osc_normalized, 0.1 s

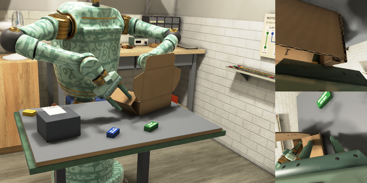R 500 -254 85, 44 52 -74, -7 -80 -60, 60. L 524 25 34, 59 -7 -80, 10 100 -1, 9. Base. Camera 1216 -1135 453, -57 78 -27, 80 60 4

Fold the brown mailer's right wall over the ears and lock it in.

[0.004, 0.072, 0.002, -0.053, -0.006, 0.002, 0.05, 0.000, 0.000, 0.000, 0.000, 0.000, 0.000, 0.99, 0.000, 0.000, 0.000]
